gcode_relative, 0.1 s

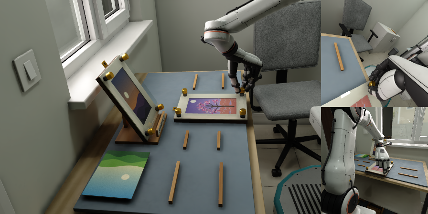R 470 -85 68, 2 0 -100, -87 -50 -1, 13, tips 21 48 177, 34 83 178, 9 84 177, -14 60 80, -31 60 72. Base. Camera 648 1109 632, 12 -88 -47, -99 -8 -10

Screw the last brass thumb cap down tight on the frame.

G91 G1 X0.0 Y0.0 Z0.0 A0.0 B0.0 C0.0 S0.0
M100 (thumb) -0.3 -3.2 0.3
M100 (index) 0.6 1.9 0.2
M100 (middle) 0.2 1.3 0.9
